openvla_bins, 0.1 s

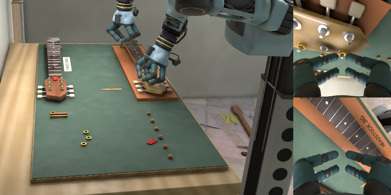R -95 -218 1666, -7 91 40, 84 27 -47, 13, tips 19 -15 109, 19 15 109, -19 14 109, -19 -14 109. L -9 -47 1393, -46 87 16, 46 39 -80, 13, tips 19 14 109, 19 -15 109, -19 -14 109, -19 14 109. Base. Camera 574, 7 -91 -40

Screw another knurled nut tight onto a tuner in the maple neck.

128 128 128 128 128 128 30 128 128 128 128 128 128 128 128 128 128 128 128 130 129 126 130 103 117 29 128 128 128 128 128 128 128 128 128 128 128 128 128 128 128
